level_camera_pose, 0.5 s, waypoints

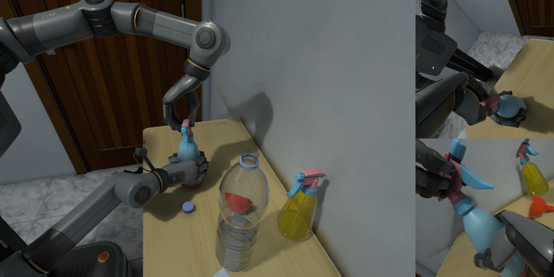R -53 475 535, 8 30 95, 100 1 -9, 50, tips 17 14 122, 26 78 123, 6 83 124, -16 91 121. L -57 332 509, 19 97 -17, 98 -19 3, 11, tips 17 -32 123, 25 -60 124, 6 -59 124, -14 -60 120. Camera 1302, 1 60 80, 100 -1 0
R487619384508530595600501491050t500500500i500500500m500500500r500500500 L486583377519597483598481503011t500500500i500500500m500500500r500500500

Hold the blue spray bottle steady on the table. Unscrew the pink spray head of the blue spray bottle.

R487619384508531595600501491035t506549484i499477497m500481495r501488500 L486578377520596482598480502023t500508499i501492500m500492500r499492500
